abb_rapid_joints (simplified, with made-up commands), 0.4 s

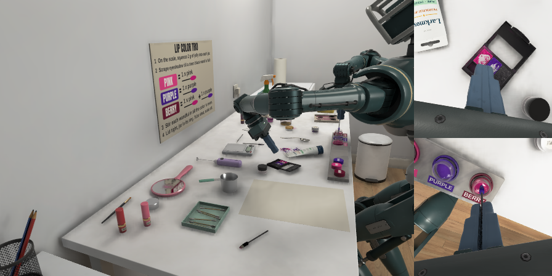R joints 101 34 -93 131 -79 90 32, 292 -98 101, -3 -6 -100, 90 -43 0, 2. L joints 100 70 -111 100 -60 98 -124, 334 333 56, -50 -27 -82, -47 88 0, 0. Torso joints 257. Base. Camera -275 1166 458, 73 -60 -32, -65 -76 -5
T_ROB_R: MoveAbsJ [101.4,33.7,-93.0,131.1,-78.8,89.8,32.3], v10, fine, tool0;
T_ROB_R: g_MoveTo 1.9;
T_ROB_L: MoveAbsJ [100.1,70.3,-110.5,100.2,-59.7,98.0,-123.5], v10, fine, tool0;
T_ROB_L: g_MoveTo 0.0;
Set_torso [256.8];
Set_base [0.0,0.0,0.0];

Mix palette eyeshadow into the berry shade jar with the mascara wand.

T_ROB_R: g_MoveTo 0.0;
Set_base [-0.1,-0.1,0.0];
